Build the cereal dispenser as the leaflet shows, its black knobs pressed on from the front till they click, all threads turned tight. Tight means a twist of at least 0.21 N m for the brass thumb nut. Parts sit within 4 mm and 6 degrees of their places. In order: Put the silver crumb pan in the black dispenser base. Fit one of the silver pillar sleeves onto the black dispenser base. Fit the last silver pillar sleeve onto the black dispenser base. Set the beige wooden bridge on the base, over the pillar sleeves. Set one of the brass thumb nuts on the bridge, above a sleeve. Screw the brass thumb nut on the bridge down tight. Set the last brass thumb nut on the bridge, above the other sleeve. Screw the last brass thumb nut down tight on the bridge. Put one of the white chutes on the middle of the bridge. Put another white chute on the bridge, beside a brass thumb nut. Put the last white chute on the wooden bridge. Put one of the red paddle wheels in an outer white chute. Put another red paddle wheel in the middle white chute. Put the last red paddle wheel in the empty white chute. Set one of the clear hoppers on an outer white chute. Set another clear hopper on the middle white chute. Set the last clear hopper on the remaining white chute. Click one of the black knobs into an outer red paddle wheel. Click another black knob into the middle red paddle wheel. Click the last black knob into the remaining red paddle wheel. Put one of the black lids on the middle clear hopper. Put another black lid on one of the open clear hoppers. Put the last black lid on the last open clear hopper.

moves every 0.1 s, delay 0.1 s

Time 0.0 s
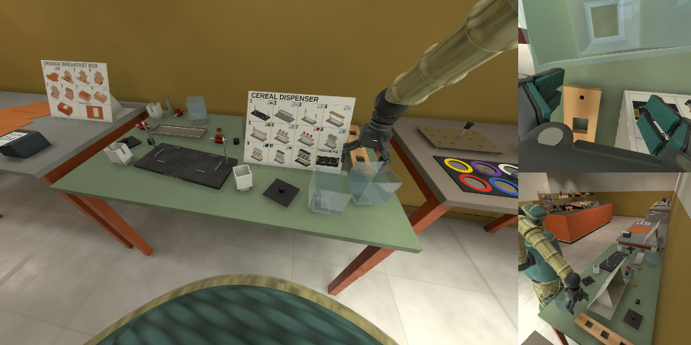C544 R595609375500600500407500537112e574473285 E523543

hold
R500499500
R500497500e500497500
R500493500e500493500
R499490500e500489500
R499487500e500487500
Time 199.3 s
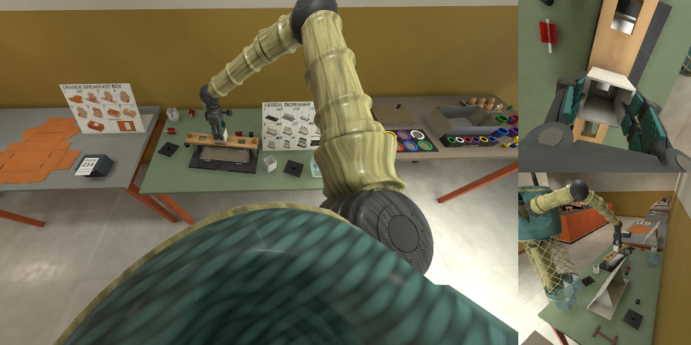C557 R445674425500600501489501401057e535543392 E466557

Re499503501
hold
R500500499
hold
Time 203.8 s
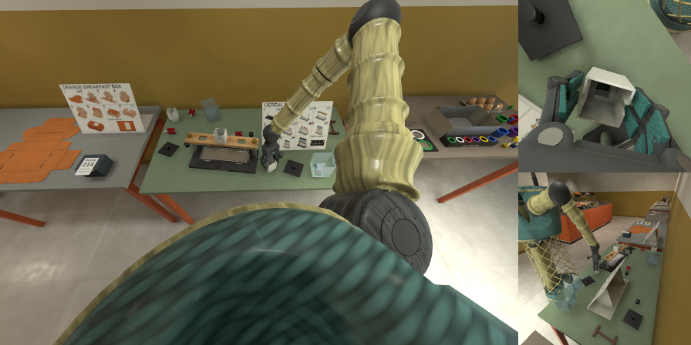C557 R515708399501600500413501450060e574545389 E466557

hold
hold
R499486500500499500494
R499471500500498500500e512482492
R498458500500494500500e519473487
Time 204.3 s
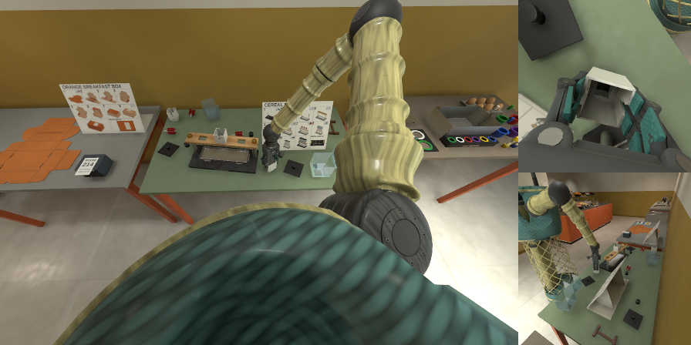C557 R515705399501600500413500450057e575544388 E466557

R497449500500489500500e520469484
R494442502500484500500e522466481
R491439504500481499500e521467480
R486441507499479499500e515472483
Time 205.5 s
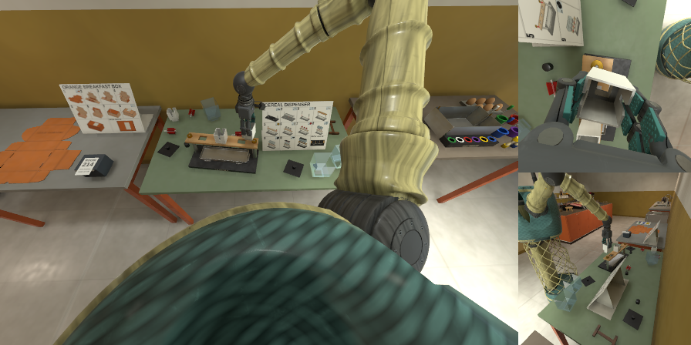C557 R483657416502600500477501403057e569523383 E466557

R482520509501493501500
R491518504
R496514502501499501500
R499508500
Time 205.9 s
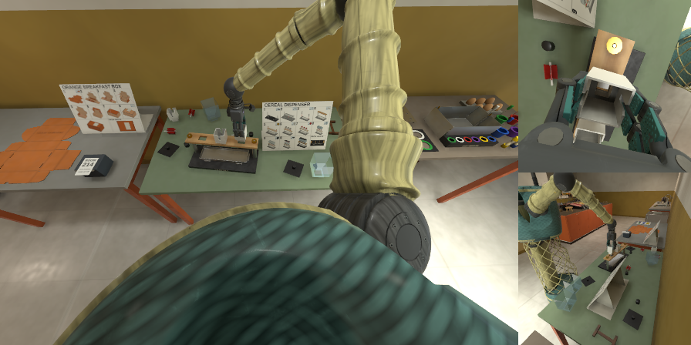C557 R474665421501600501488501401057e558529387 E466557

hold
R500499499500500500500
hold
hold
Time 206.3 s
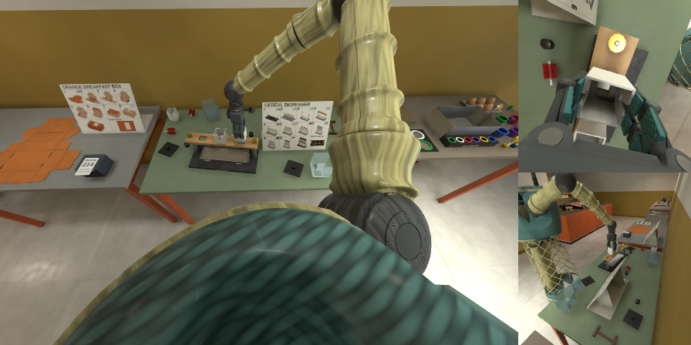C557 R473668421501600501489501401057e557530388 E466557

R500501500
R501502500
R500503499
R500504499
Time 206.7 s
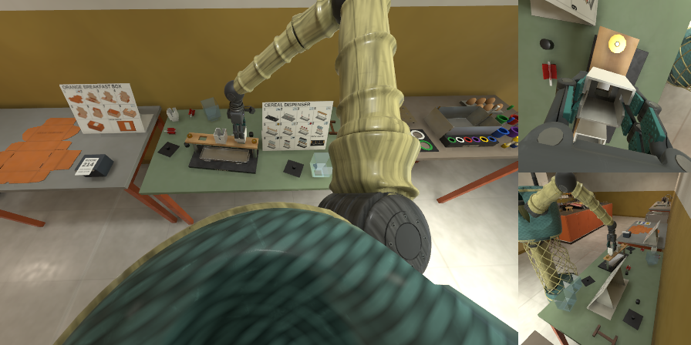C557 R474668422501600501489501401057e557530388 E466557

R500504499
R499503499
R499503500e502504501
R500503500
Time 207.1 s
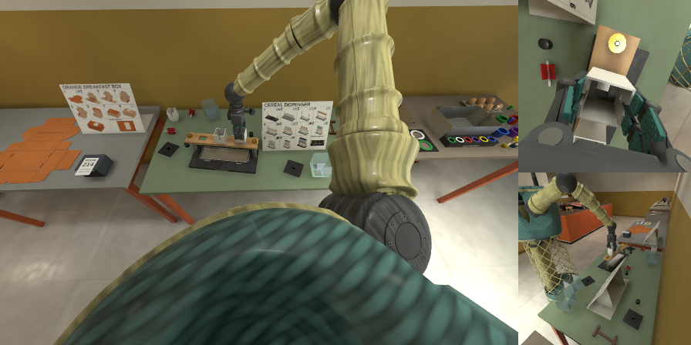C557 R473670421501600501489501401057e556531388 E466557

R500504499
R500504499
R500504500
R499504500
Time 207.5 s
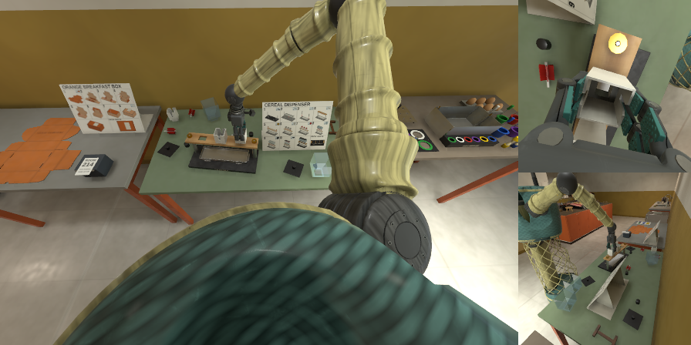C557 R474672421501600501489501401057e556533389 E466557

R499505499
R500505499
R500505500
R500504500
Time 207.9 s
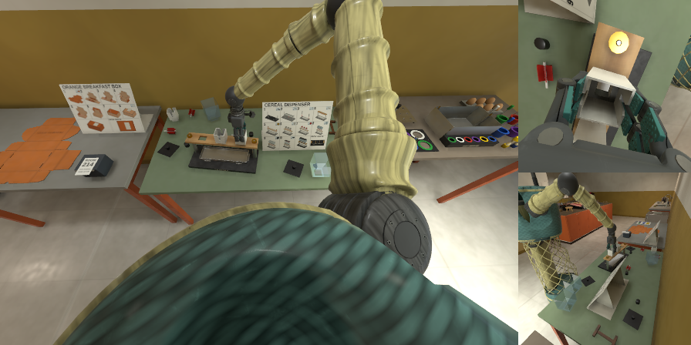C557 R474674421501600501489501401057e555534389 E466557

R500503499
hold
hold
hold
R499500500500500500519
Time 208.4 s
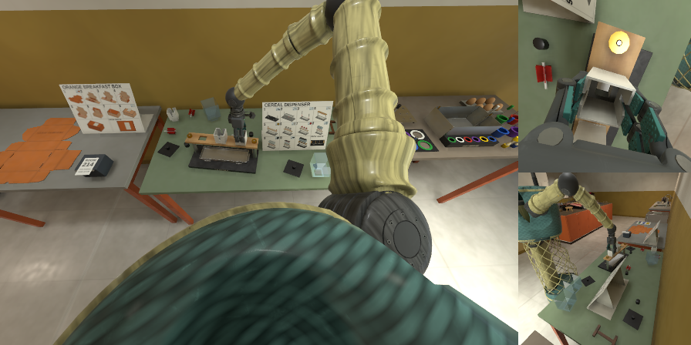C557 R474675421501600501489501401057e554534390 E466557

hold
hold
R500500499
hold
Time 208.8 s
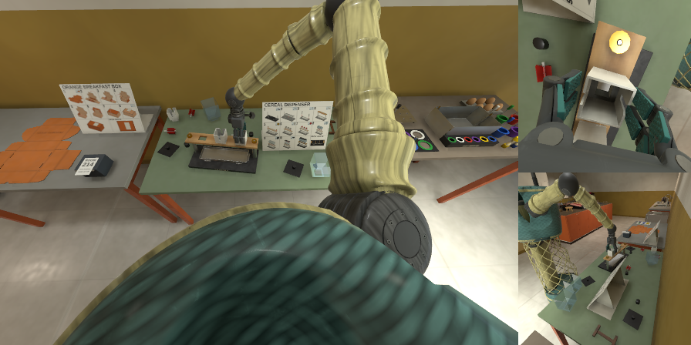C557 R474676421501600501489501401077e554534390 E466557

hold
hold
R499490500
R500480500
R500473499e512488495
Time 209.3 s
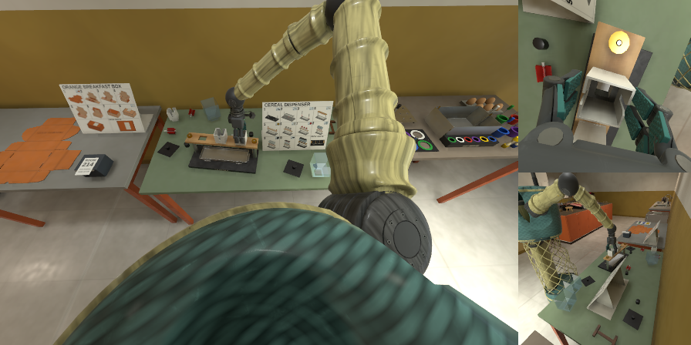C557 R474674421501600501489501401077e555533389 E466557

R500469499e513487494
R500470499e511486493
R499475499e509489494
R499486500e505494497
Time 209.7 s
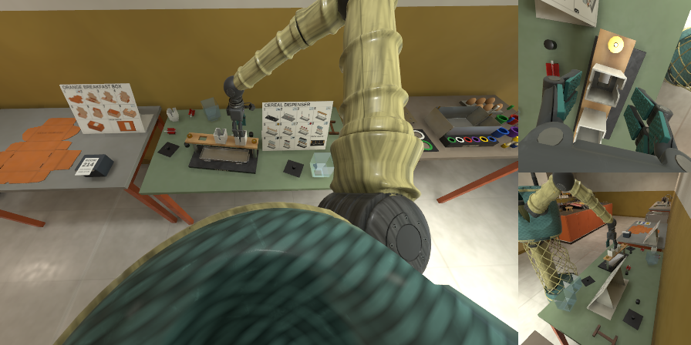C557 R474662421500600501489501401077e560527387 E466557

R500495500
hold
hold
hold
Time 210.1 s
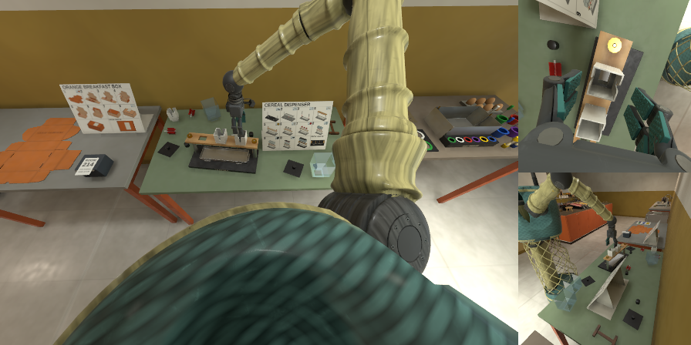C557 R474658421501600501489501401076e561526386 E466557

hold
B500500505
B500500513
B500500522
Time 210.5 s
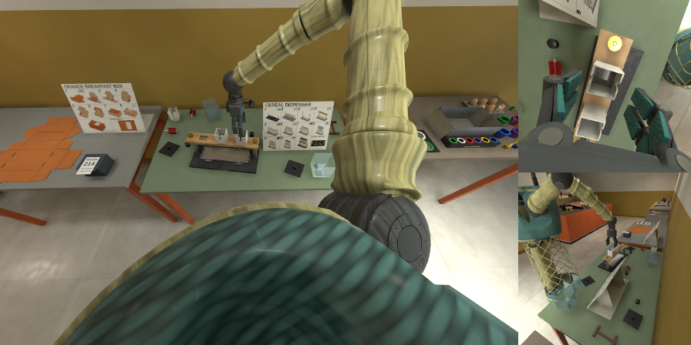C557 R474658422501600501489501401077e562526386 E466557

R497500499 B500500531
B500500540
B500500548
B500500555
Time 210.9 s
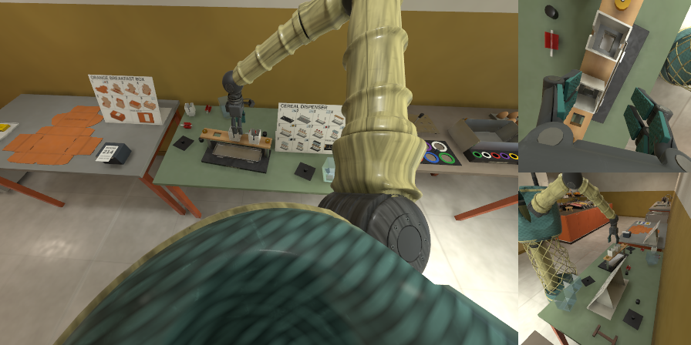C557 R473658421501600501489501401077e564526385 E466557

R498500499 B500500562
B500500567
B500500572
R499499499 B500500575
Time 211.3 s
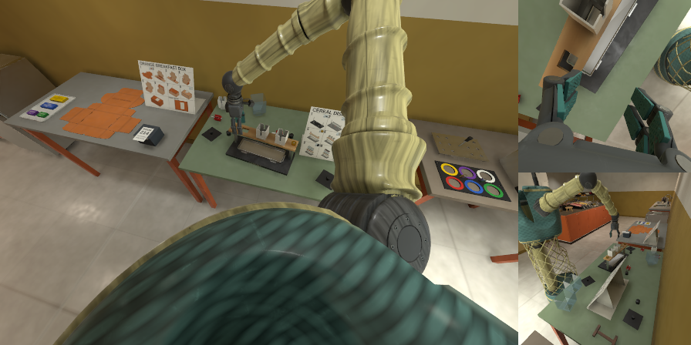C557 R473658421501600501489501401077e565526384 E466557

B500500579
B500500579
B500500580
B500500580
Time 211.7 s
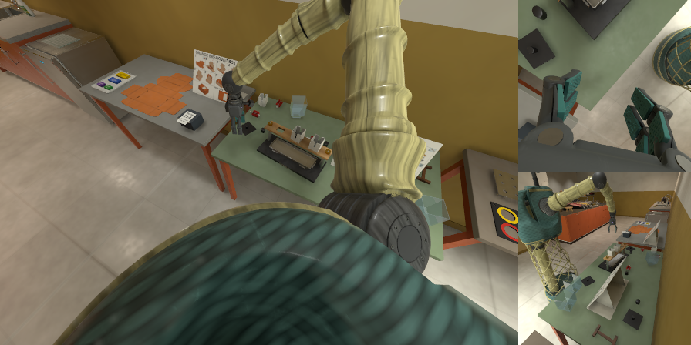C557 R473658421501600501489501401077e565526384 E466557

B500500579
B500500575
B500500571
B500500566
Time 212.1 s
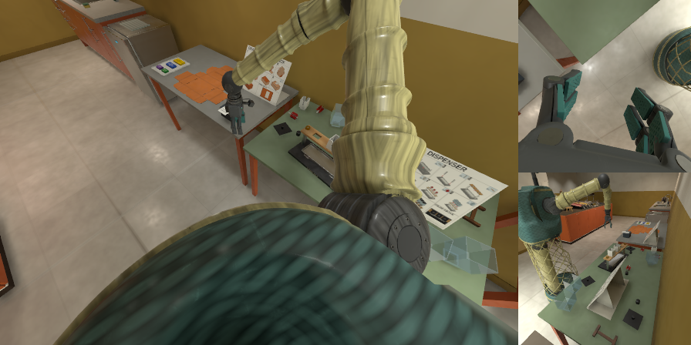C557 R473658421501600501489501401077e565526384 E466557

B500500562
B500500555
B500500547
R501499500 B500500540
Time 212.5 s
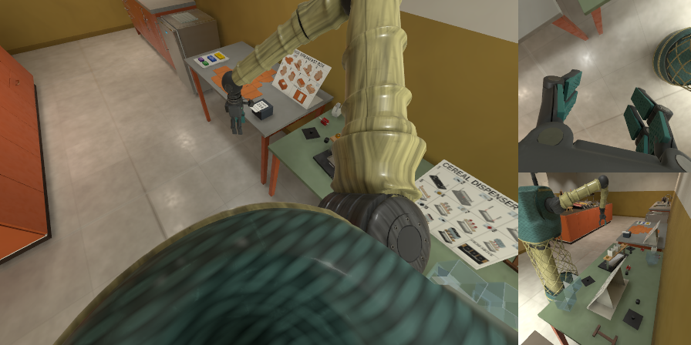C557 R473658421501600501489501401077e563526385 E466557

R502499500 B500500531
B500500522
B500500513
R502500500 B500500504
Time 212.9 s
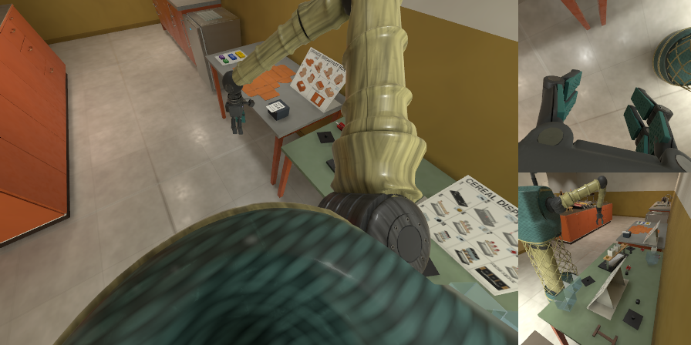C557 R473658421501600501489501401077e561526386 E466557

B504500494
R501499499 B511500485
B519500475
B526500466
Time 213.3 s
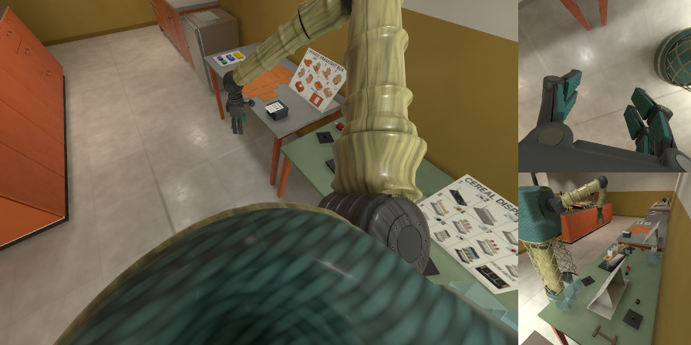C557 R474658422501600501489501401077e560526386 E466557

R500501501 B533499457
B538498449
R502500500 B543498443
B549497438
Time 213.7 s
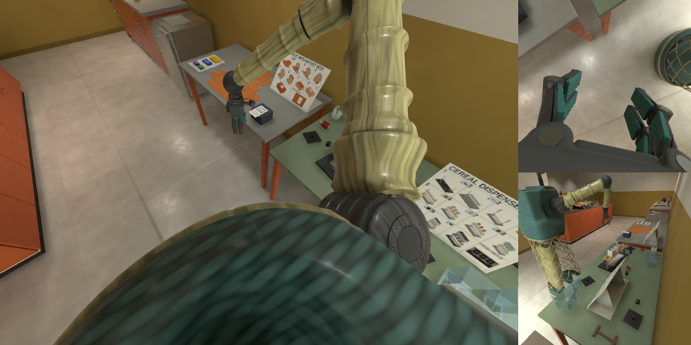C557 R474658422501600501489501401077e559526385 E466557

B554497432
R500501501 B557497429
B560496424
B561495421
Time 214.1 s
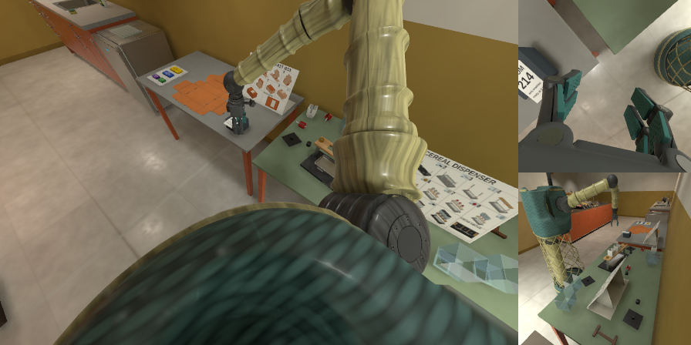C557 R474658421501600501489501401077e559526385 E466557

R501499500 B562495421
B562495422
B561495423
B561495424
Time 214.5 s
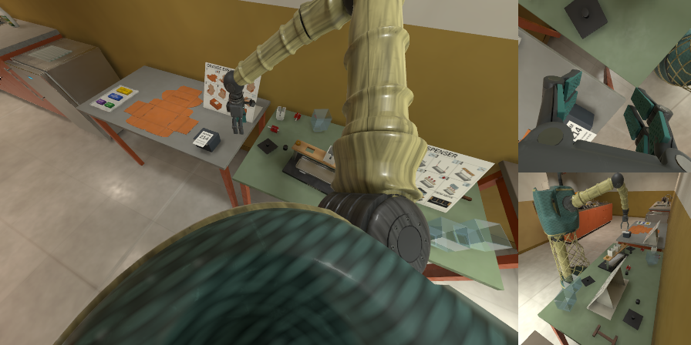C557 R474658422501600501489501401077e559526384 E466557

B558496429
B554496432
B550496436
B546497443
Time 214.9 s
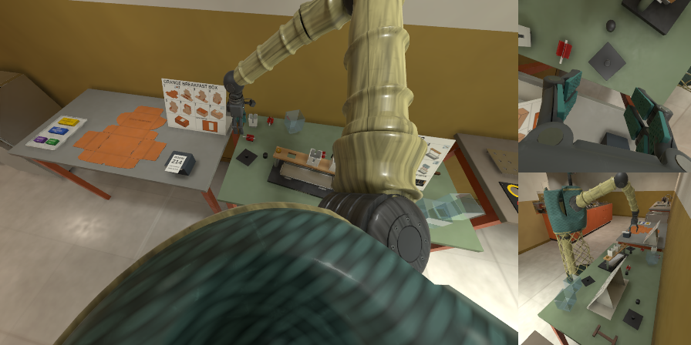C557 R475658421501600501489501401077e559526384 E466557

B541498451
R498499499 B535498457
B528498463
R500499498 B521499473
